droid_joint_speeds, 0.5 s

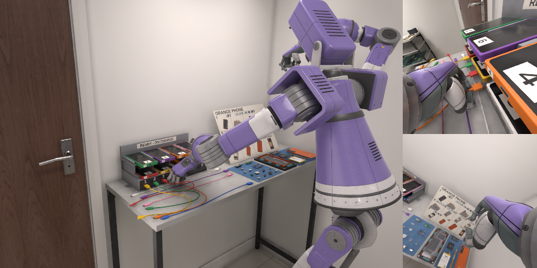R joints 17 126 27 114 112 -67 39, 400 -274 1331, 0 0 -100, 100 0 0, 11, tips 17 28 106, 17 66 108, 6 43 74, -10 40 66. L joints 61 40 -66 85 19 -93 141, 532 310 860, 34 -1 -94, 1 -100 2, 2, tips 17 -34 107, 19 -59 108, 6 -43 74, -10 -40 66. Torso joints 504. Base. Camera -479 1000 1428, 74 -61 -27, -63 -77 1

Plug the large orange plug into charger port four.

[0.00, 0.00, 0.00, 0.00, 0.00, 0.00, 0.00, 0.88, 0.000, 0.000, 0.000, 0.000, 0.000, 0.000, 0.000, 0.000, 0.000, 0.000, 0.000, 0.000, 0.02, -0.06, 0.02, -0.09, 0.00, -0.02, 0.01, 1.00, 0.002, -0.004, -0.002, 0.001, 0.006, -0.003, 0.000, 0.000, 0.000, 0.000, 0.000, 0.000, 0.000, 0.000, 0.000, 0.000]
